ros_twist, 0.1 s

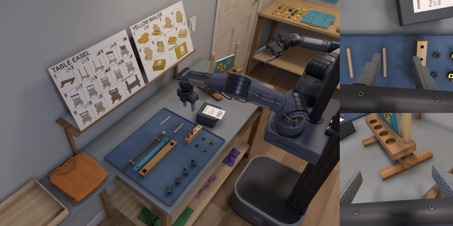R 424 -350 185, 57 70 -43, 77 -63 0, 110. L 538 322 157, -4 -17 -98, -100 10 3, 47. Base. Camera -59 1269 1159, 44 -58 -69, -79 -61 0

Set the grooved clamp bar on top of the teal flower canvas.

right_twist: {linear: {x: 0.000, y: 0.000, z: 0.000}, angular: {x: 0.00, y: 0.00, z: 0.00}}
right_gripper: {position: 0.110}
left_twist: {linear: {x: -0.004, y: 0.230, z: -0.076}, angular: {x: -0.11, y: 0.01, z: 0.14}}
left_gripper: {position: 0.047}
cmd_vel: {linear: {x: 0.000, y: 0.000}, angular: {z: 0.00}}
